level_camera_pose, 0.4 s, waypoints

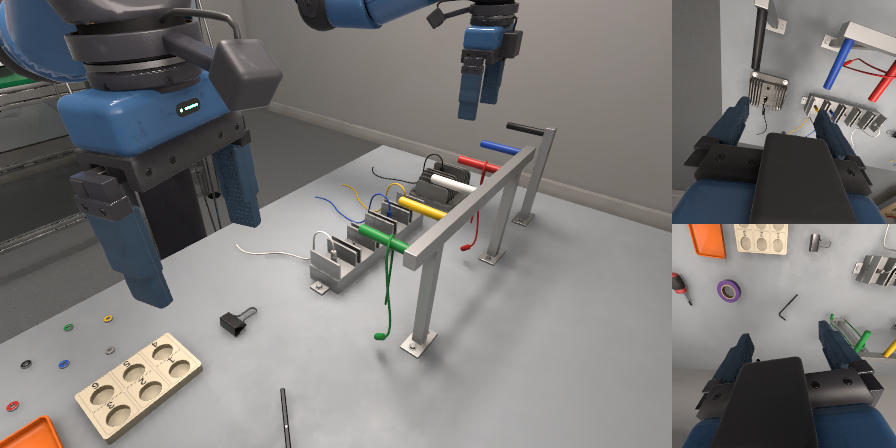R -106 179 237, 5 100 -2, 43 0 90, 94. L 244 206 666, 3 100 -2, -60 0 -80, 94. Base. Camera 424, -1 56 83, 100 1 0
R473545309505600498543500590094 L561551417503600498440500420094 B500500500

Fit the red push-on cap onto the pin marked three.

R474547313506600495525503597054 L552559410519598504443514419054
